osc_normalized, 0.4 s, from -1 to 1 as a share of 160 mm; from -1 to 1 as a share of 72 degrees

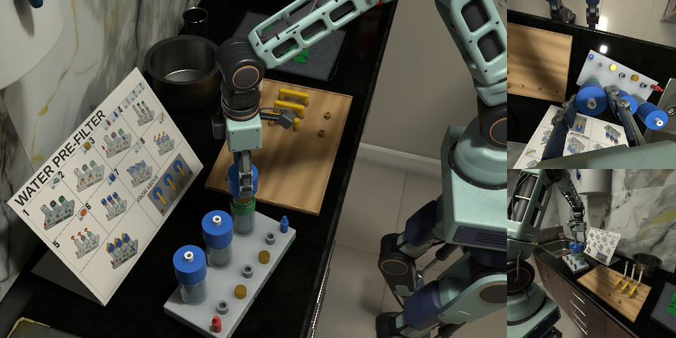R 518 154 207, -1 -1 -100, -33 94 0, 58. Base. Camera 370 883 1082, 11 -65 -75, -98 -17 0

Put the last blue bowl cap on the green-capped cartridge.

[-0.001, 0.009, -0.008, 0.000, 0.000, 0.000, 0.29, 0.000, 0.000, 0.000]
